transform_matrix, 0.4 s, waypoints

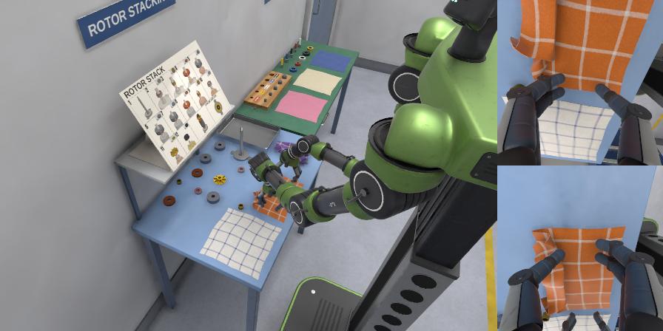R 435 -312 40, -2 0 -100, -100 -2 2, 44, tips 0 -31 145, 12 31 147, -12 30 147. L 437 -117 40, 5 0 -100, -100 -2 -5, 44, tips 0 31 146, 12 -30 146, -12 -30 146. Base. Camera 149 736 1153, 30 -65 -70, -90 -44 2
right matrix: 0.018 -1.000 -0.019 0.435 -1.000 -0.018 0.002 -0.312 -0.003 0.019 -1.000 0.040; gripper: 0.044; thumb: 0.000 -0.031 0.145; index: 0.012 0.031 0.147; middle: -0.012 0.030 0.147
left matrix: 0.018 -0.998 0.054 0.437 -1.000 -0.018 0.000 -0.117 0.001 -0.054 -0.999 0.040; gripper: 0.044; thumb: 0.000 0.031 0.146; index: 0.012 -0.030 0.146; middle: -0.012 -0.030 0.146
base: 0.000 0.000 0.000

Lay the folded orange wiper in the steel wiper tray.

right matrix: 0.015 -1.000 -0.020 0.437 -1.000 -0.015 0.004 -0.315 -0.004 0.020 -1.000 0.024; thumb: 0.000 -0.032 0.145
left matrix: 0.004 -1.000 0.023 0.440 -1.000 -0.004 -0.001 -0.122 0.001 -0.023 -1.000 0.023; gripper: 0.045; thumb: 0.000 0.032 0.145; index: 0.012 -0.031 0.146; middle: -0.012 -0.031 0.147
